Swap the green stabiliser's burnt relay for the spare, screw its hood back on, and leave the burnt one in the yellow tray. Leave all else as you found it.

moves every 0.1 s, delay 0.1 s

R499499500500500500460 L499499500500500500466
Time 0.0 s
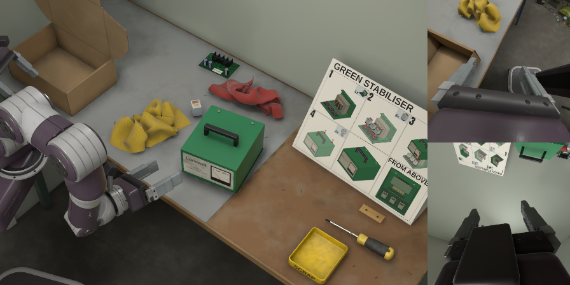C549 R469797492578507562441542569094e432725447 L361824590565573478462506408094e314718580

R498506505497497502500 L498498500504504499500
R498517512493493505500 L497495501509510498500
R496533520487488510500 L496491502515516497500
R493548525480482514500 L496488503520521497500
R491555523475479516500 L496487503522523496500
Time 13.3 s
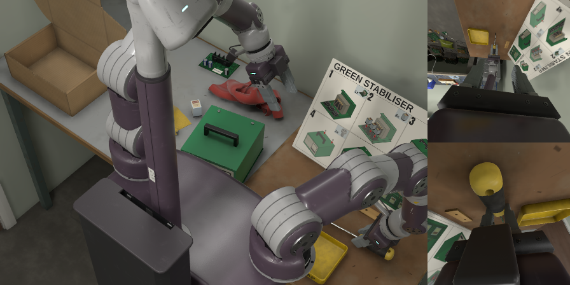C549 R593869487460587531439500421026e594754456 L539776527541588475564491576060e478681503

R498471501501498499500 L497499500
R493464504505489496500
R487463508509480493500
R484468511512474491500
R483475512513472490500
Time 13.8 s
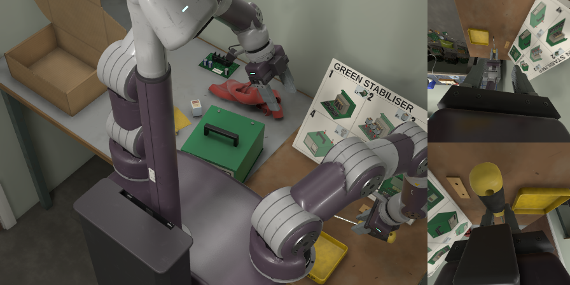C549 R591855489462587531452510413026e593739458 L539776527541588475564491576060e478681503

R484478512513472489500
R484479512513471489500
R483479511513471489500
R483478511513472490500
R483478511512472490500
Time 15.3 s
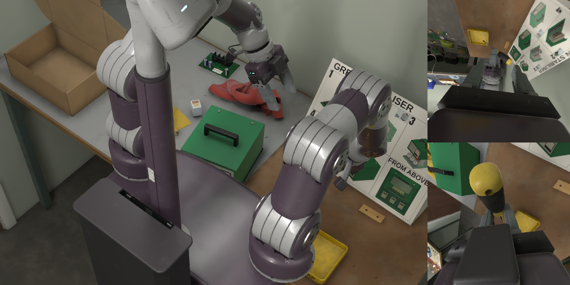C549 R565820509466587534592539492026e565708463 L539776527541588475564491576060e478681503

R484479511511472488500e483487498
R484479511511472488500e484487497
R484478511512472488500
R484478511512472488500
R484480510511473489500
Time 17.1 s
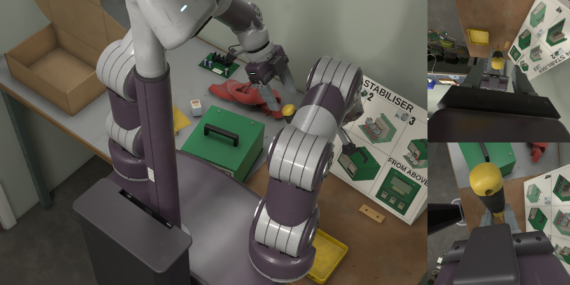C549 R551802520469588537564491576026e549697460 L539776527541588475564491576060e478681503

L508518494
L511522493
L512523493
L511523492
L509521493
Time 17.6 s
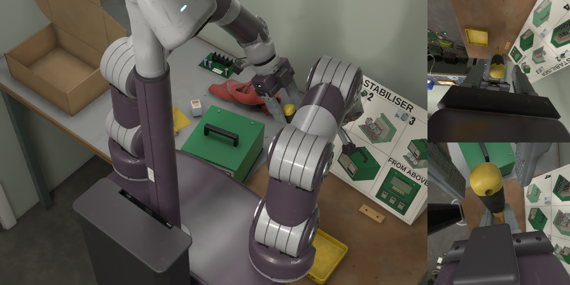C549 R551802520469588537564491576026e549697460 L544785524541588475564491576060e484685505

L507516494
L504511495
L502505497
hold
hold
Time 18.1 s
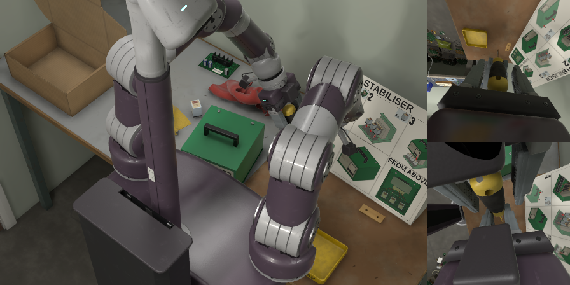C549 R551802520469588537564491576026e549697460 L547793522542588475564491576060e488690507

L499499499500500500460
L499500499500500500460
L499500499500500500461
hold
hold
hold
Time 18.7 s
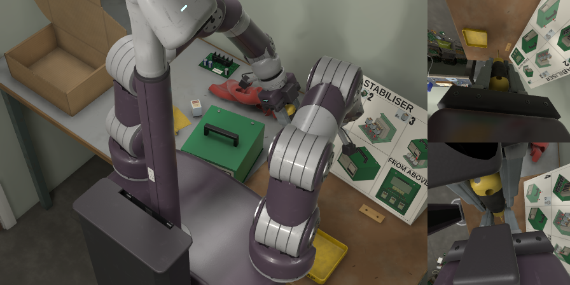C549 R551802520469588537564491576026e549697460 L547794522542587475564491576033e488690507

R499499499500499500528
hold
hold
hold
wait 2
R504487494 L493499513500494505500
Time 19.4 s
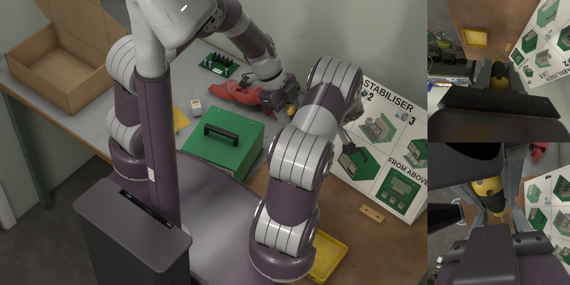C549 R551802520468588536564491577054e550697460 L547794522542588475564491576033e488690507

R509476488 L486500529499488510500
R516471482500501500500 L480501541500483514500
R523473476500502499500 L476502548501480516500
R531487471501503498500 L474502552502478517500
R537504468501504498500 L474502553503476517500
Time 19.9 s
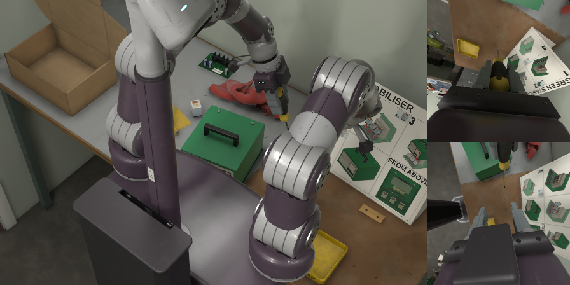C549 R560790512470588538565489575054e550689451 L538795542526595484542504591033e489690514

R540513467501505498500 L474502553505476517500
R541515466501505497500 L475501551506477516500
R540515466501505497500 L479500541506481512500
R539515466501506497500 L484500531505486509500
R539515466502506497500 L491499516504492505500
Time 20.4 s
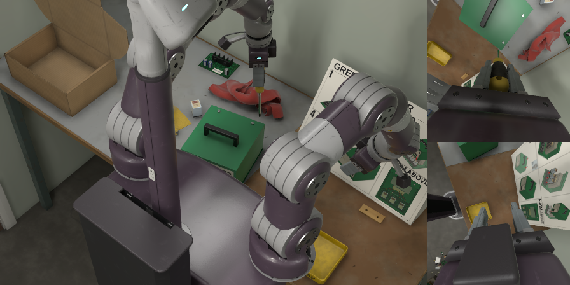C549 R581797494477587543571485568054e559692443 L526796568503600498502502600033e491695524

R538515467502505497500 L496498505
R531512472501504497500 L499498500
R522508480500504498500
R512504489
hold
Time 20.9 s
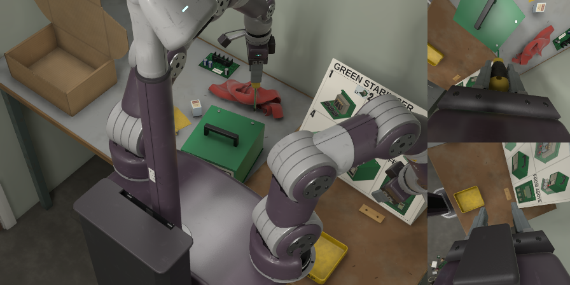C549 R597803481483586548576480562054e568698436 L525796570500600501497499600033e491696526

R499499500500500499500
hold
R499499499
L499499499500504500500
L500499499500525500500
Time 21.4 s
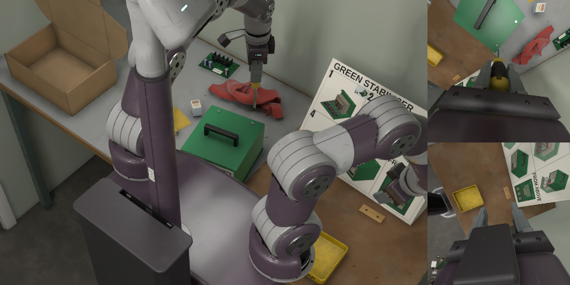C549 R598803480484587548576480562054e569698435 L525796570500600501498499600033e491696526

L500499499500547500500
L499501499500556501500
L499503498500558501500
L499505497501558500500
L499506496501558500500
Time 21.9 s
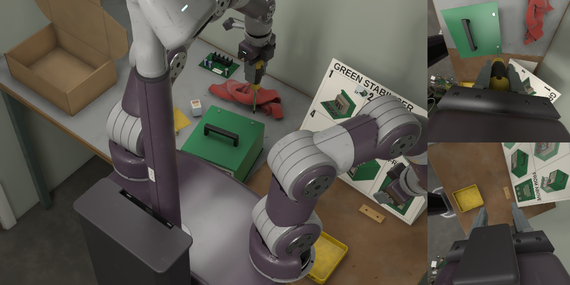C549 R598803480484587548576480562054e569698435 L525797570500600499578501562033e492697526

L499506495501558500500
L499506495500556500500
L499505497500543500500
L498504498500528500500
L498502498500514500500
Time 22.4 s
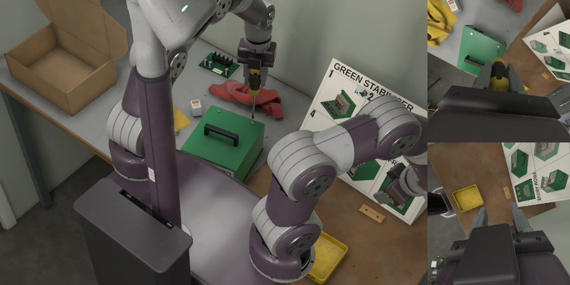C549 R598803480484587548576480562054e569698435 L525801568500600499597500476033e492698526

hold
hold
L501504502501500500500
L502510503
L501510502
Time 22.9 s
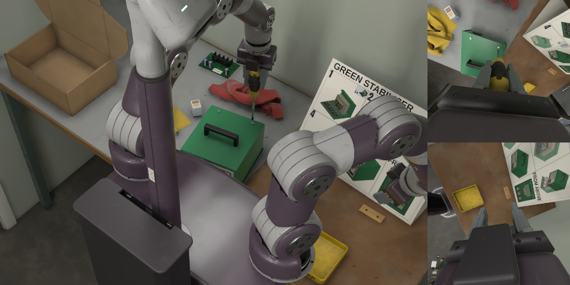C549 R598803480484587548576480562054e569698435 L525802568500600500593500464033e493699527

L499506501
L499504500
L499504499
L499503499
L499502499500496500500
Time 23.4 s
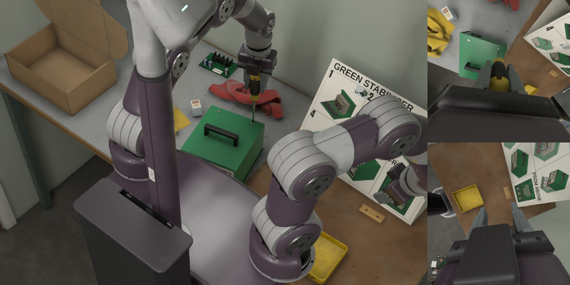C549 R598803480484587548576480562054e569698435 L525807569500600500593500464033e494702528

L498502499500476500500
L498502500499454499500
L497502500499444499500
L497502499499442499500
L497502498499442499500
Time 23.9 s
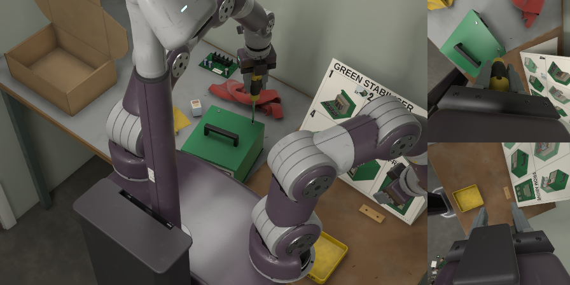C549 R598803480484587548576480562054e569698435 L525807569500600500595500532033e494702529

L498502498499443499500
L498502498499443500500
L498501498499442500500
L498501498499442499500
L498501498499442499500
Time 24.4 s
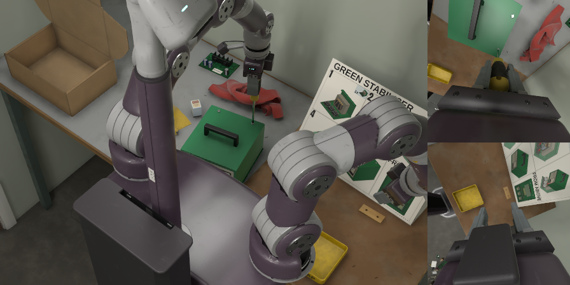C549 R598803480484587548576480562054e569698435 L524807569499600500526500597033e494702528

L498501498499443499500
L499501497499443499500
L499501497499442499500
L499501498499442499500
L500501498499443499500
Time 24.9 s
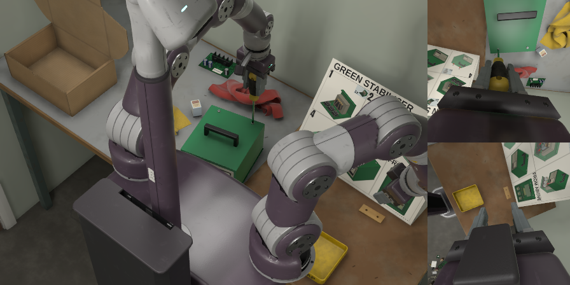C549 R598803480484587548576480562054e569698435 L524807568500600500419499558033e494701528

L500501498499443499500
L500501498499443499500
L500501498499442498500
L500501499499442498500
L501501499499442499500
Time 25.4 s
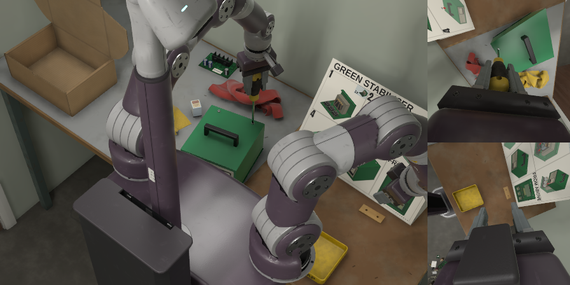C549 R598803480484587548576480562054e569698435 L525807568500600500411500454033e494701528

L501501499499443499500
L500501499500443499500
L500501500500442498500
L500501500500442499500
L500501501499443499500
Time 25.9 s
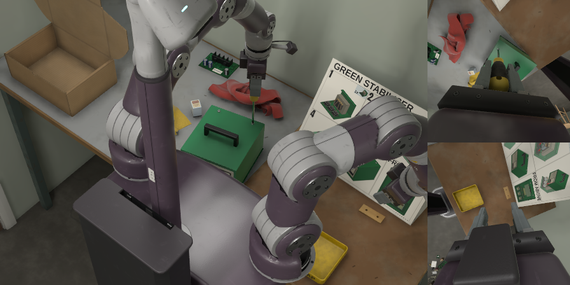C549 R598803480484587548576480562054e569698435 L525807568500600500500500400033e494702528

L499501501500446499500
L499501500500466499500
hold
hold
hold
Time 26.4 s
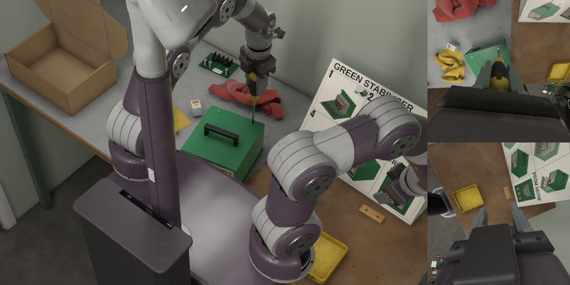C549 R598803480484587548576480562054e569698435 L526807569499600500558500419033e494702529

L499498499500501499500
L499495499500507499500
L499494499500527500500
L499497498500547501500
L499499497501556500500
L499499497501557500500
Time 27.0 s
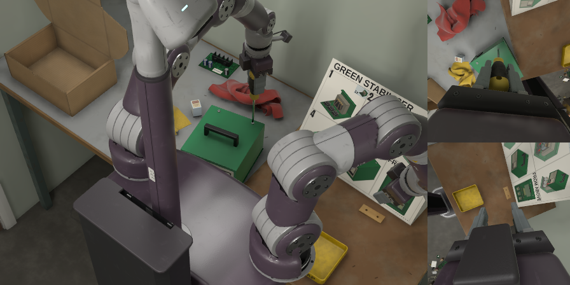C549 R598803480484587548576480562054e569698435 L526806569500600500522500402033e494701528

L498498498500558501500
L498498499500558501500
L497499499500558500500
L497499499500558500500
L497499499500558501500
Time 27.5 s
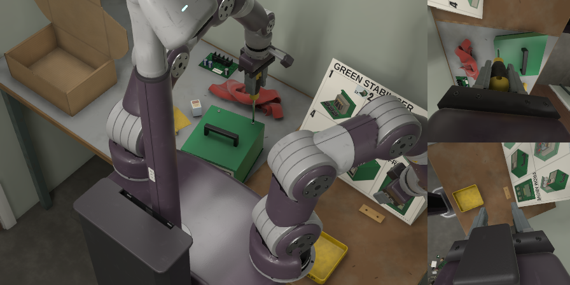C549 R598803480484587548576480562054e569698435 L525806568500600500423500437033e493700528

L498499499501558501500
L498499500501558500500
L498499500500558501500
L498499501500557501500
L498499501501558500500
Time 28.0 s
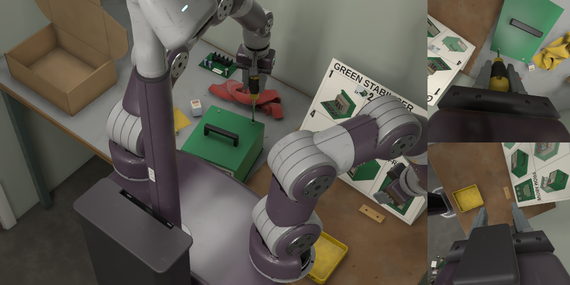C549 R598803480484587548576480562054e569698435 L524806568500600500405500531033e493700528

L498499501501558500500
L499499501501558501500
L499499501501558501500
L500499501501558501500
L500499500500558500500
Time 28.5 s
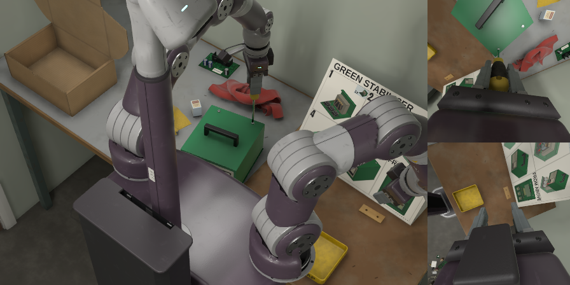C549 R598803480484587548576480562054e569698435 L524806569500600500496500600033e493701528

L500499500500558500500
L500499500501557500500
L500499500501553501500
L499499499501533501500
L499499499500512500500
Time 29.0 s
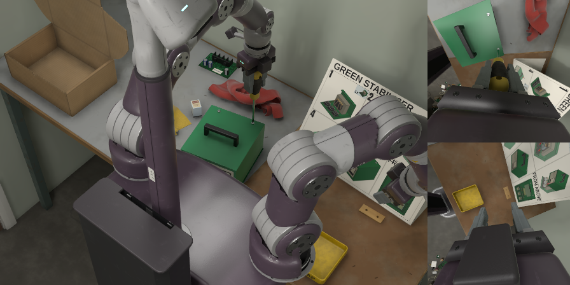C549 R598803480484587548576480562054e569698435 L525806569500600500581500558033e494701528

hold
hold
L499502500
L499505500500495500500
L499504499500475499500
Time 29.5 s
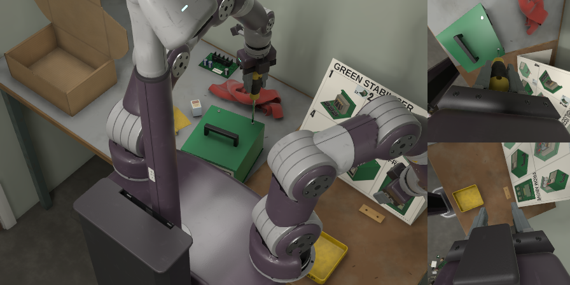C549 R598803480484587548576480562054e569698435 L525806569499600500591501541033e494701529

L498501498500453499500
L498501498500443499500
L498501498499441499500
L498501498499442499500
L498501498499441499500
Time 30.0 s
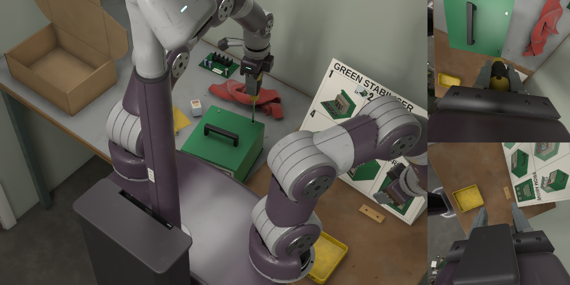C549 R598803480484587548576480562054e569698435 L524807569500600500543500590033e494701529

L499501498499441499500
L499501498499441499500
L499501497499441499500
L500501497499441499500
L500501498499441499500
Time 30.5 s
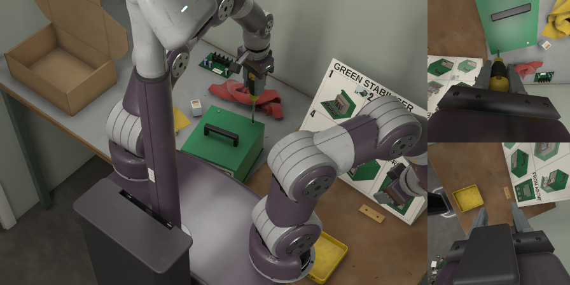C549 R598803480484587548576480562054e569698435 L524807568500600500429500571033e494701528

L500501498499442499500
L500501498499442499500
L501501499499441499500
L501501499499441499500
L500501499500441498500
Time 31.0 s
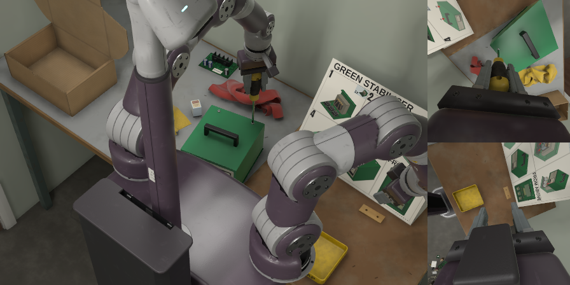C549 R598803480484587548576480562054e569698435 L525807568499600500402500479033e494701528

L500501499500441498500
L501501500499441499500
L501501501499442499500
L500501500500441499500
L499501500500441499500
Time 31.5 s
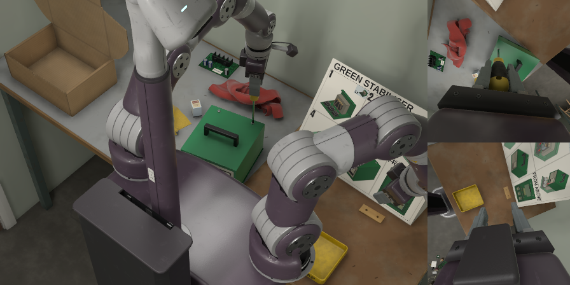C549 R598803480484587548576480562054e569698435 L526807568499600500476500403033e494702528

L499500500500446499500
L499497500500468499500
L499494499500495499500
L499494499500524500500
L499497498501547501500
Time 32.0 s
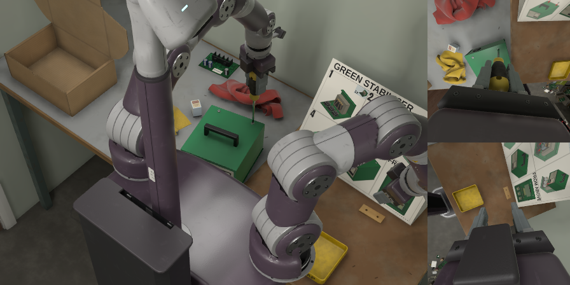C549 R598803480484587548576480562054e569698435 L526806569500600500554500416033e494701528

L500499498501556500500
L499499498500557500500
L498499498500558501500
L498499498500558501500
L498499498500558500500
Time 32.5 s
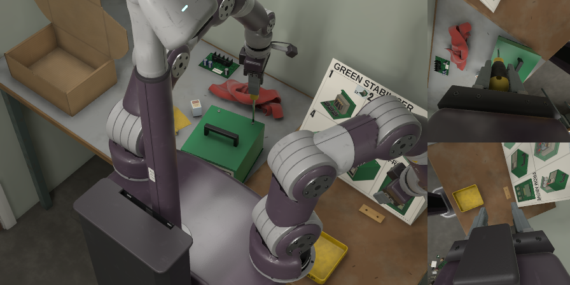C549 R598803480484587548576480562054e569698435 L525805568500600500458500409033e494700528

L498498499500557500500
L497499499501558501500
L497499500501558501500
L498499500500558501500
L498499500500558501500
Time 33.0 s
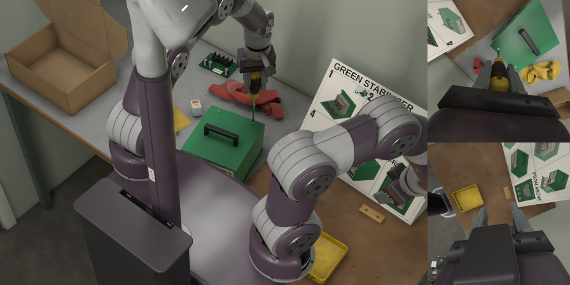C549 R598803480484587548576480562054e569698435 L525805568500600500400500498033e493700528

L498499500500559500500
L498499500500558500500
L498499501501557501500
L499499501501557501500
L500499501501558500500
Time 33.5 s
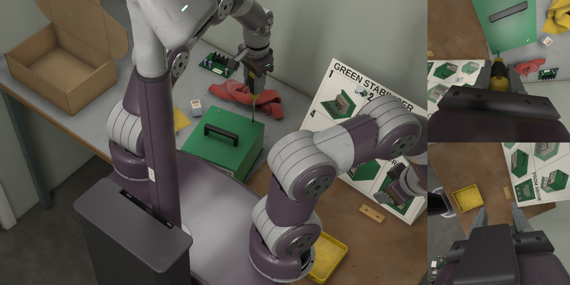C549 R598803480484587548576480562054e569698435 L524805568500600499454500589033e493700528

L500499501501557500500
L499499501501558500500
L500499501500558501500
L500499500500558501500
L500499500501554500500
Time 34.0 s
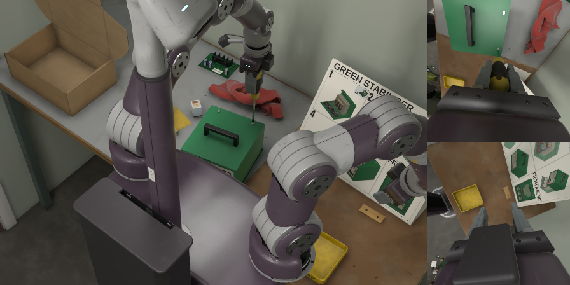C549 R598803480484587548576480562054e569698435 L525805569500600500559501581033e494701529

L500499499501533500500
L499498499500511500500
hold
L499499500
L499500500
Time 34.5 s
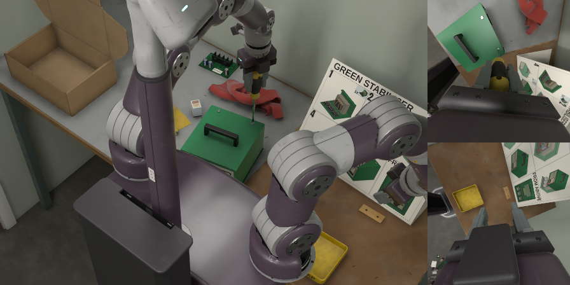C549 R598803480484587548576480562054e569698435 L525805569500600500591500541033e494701528

L499503499
L499505499500496500500
L498503499500475500500
L497501499500453499500
L497501498500443499500
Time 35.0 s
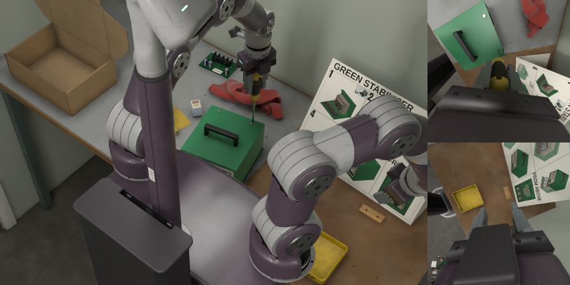C549 R598803480484587548576480562054e569698435 L525807569499600500584501555033e494702529

L498501498500441500500
L498501498499442500500
L498501498499441499500
L498501498499441499500
L499501498499442499500
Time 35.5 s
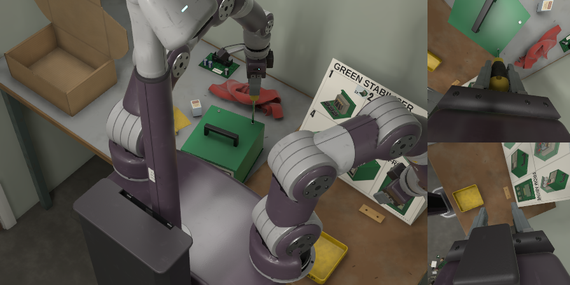C549 R598803480484587548576480562054e569698435 L524807569500600500500500600033e494701529

L499501497499442499500
L500501497499441499500
L500500498499442499500
L500500498499442499500
L500500498499442499500
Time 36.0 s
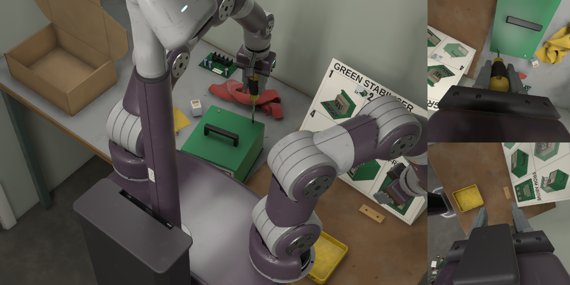C549 R598803480484587548576480562054e569698435 L524807568499600500406499533033e494701528

L501500498499441499500
L501500499499442499500
L500500499500443498500
L500500499500442498500
L501500500499441499500
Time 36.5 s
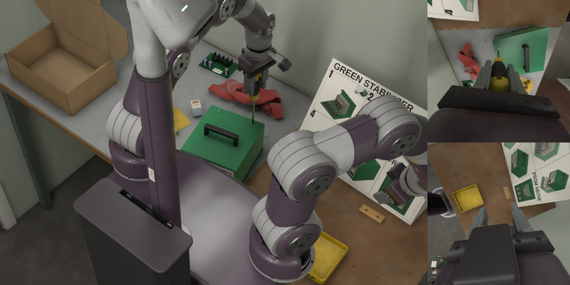C549 R598803480484587548576480562054e569698435 L525807568500600500429500430033e494701528

L501500501499441499500
L500500501500442499500
L499500501500442498500
L499500501500446499500
L499497500500468499500
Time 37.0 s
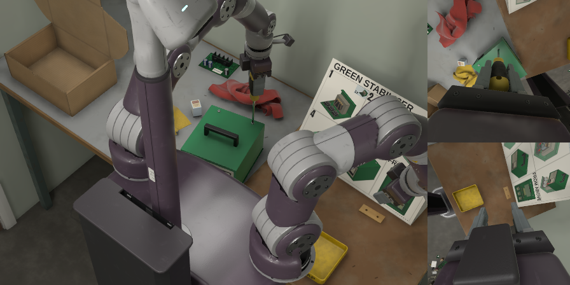C549 R598803480484587548576480562054e569698435 L526807569500600500532500405033e494701528

L499494499500495500500
L500493499500525500500
L500496498500548500500
L499499498500556500500
L499499498501557500500
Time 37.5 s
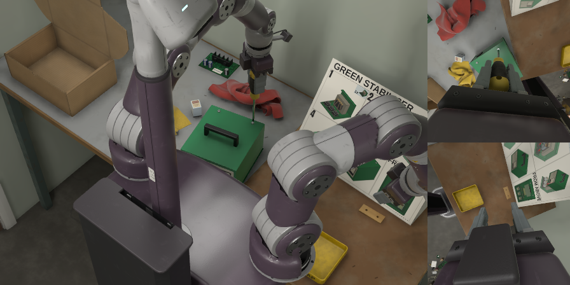C549 R598803480484587548576480562054e569698435 L526805568500600500522500402033e494700528

L498499498501558500500
L498499498500558501500
L498499498500558501500
L498499499500557500500
L497499499500558500500
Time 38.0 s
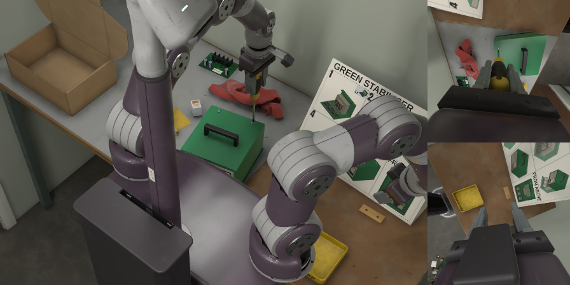C549 R598803480484587548576480562054e569698435 L525805568500600500423500437033e494700528

L497499500501558501500
L497499500501558501500
L498498500500557501500
L498498500500557501500
L498499501501558500500
